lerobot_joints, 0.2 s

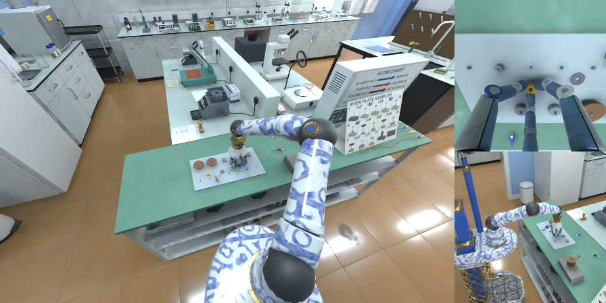R joints 32 59 56 95 -56 59 -28, 562 36 26, 1 -1 -100, 34 94 0, 14, tips 0 -14 146, 13 7 147, -14 8 147. Torso joints 509. Base. Camera 19 143 732, 67 -7 -74, -10 -99 0
{"j1.pos": 32.3, "j2.pos": 58.5, "j3.pos": 55.8, "j4.pos": 94.6, "j5.pos": -56.3, "j6.pos": 58.7, "j7.pos": -27.5, "grip.pos": 10, "thumb_x.pos": 0.0, "thumb_y.pos": -14.2, "thumb_z.pos": 146.3, "index_x.pos": 13.3, "index_y.pos": 7.1, "index_z.pos": 146.7, "middle_x.pos": -14.0, "middle_y.pos": 8.1, "middle_z.pos": 146.8, "t1.pos": 509.2, "forward.pos": 0.0, "left.pos": 0.0, "turn_left.pos": 0.0}

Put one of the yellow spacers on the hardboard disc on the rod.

{"j1.pos": 33.0, "j2.pos": 56.7, "j3.pos": 57.2, "j4.pos": 94.4, "j5.pos": -54.4, "j6.pos": 60.4, "j7.pos": -28.6, "grip.pos": 0, "thumb_x.pos": 0.0, "thumb_y.pos": -6.4, "thumb_z.pos": 143.0, "index_x.pos": 2.8, "index_y.pos": 1.4, "index_z.pos": 141.4, "middle_x.pos": -3.2, "middle_y.pos": 1.9, "middle_z.pos": 141.7, "t1.pos": 509.3, "forward.pos": 0.0, "left.pos": 0.2, "turn_left.pos": 0.0}
